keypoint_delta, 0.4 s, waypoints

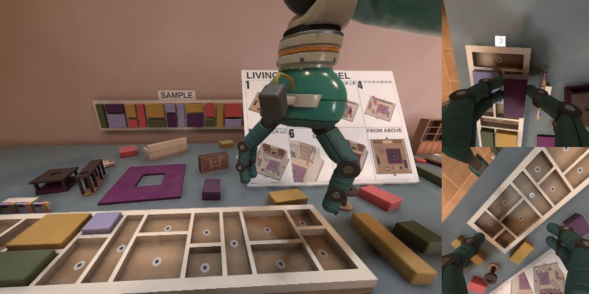R 90 125 192, -1 100 0, -78 -1 62, 95, tips 0 -57 146, 12 56 146, -12 56 147. L -441 151 193, 0 100 -9, -4 9 100, 30, tips 0 24 145, 12 -24 146, -12 -24 146. Base. Camera 228, 0 33 94, 100 0 0

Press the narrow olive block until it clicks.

R615500523485499477517501521t500500499i500500500m500500500 L500500500500499485499502514t500486496i500512496m500511497
